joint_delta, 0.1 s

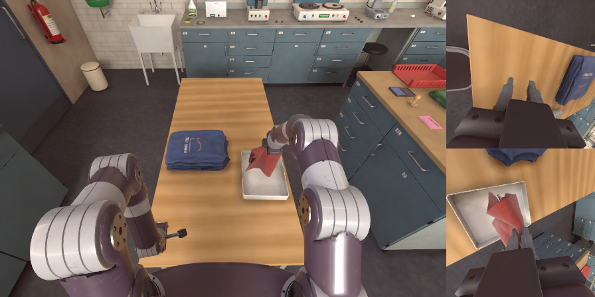R joints 2 50 21 68 1 11 -91, 658 -211 1059, 49 -2 -87, 87 -3 49, 9. L joints 10 23 77 100 0 -48 81, 319 235 934, 47 8 -88, 88 0 47, 31. Torso joints 890. Base. Head 0 48. Camera 22 0 1765, 67 0 -74, 0 -100 0

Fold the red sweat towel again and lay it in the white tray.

R502516497484497490501496 B500500500
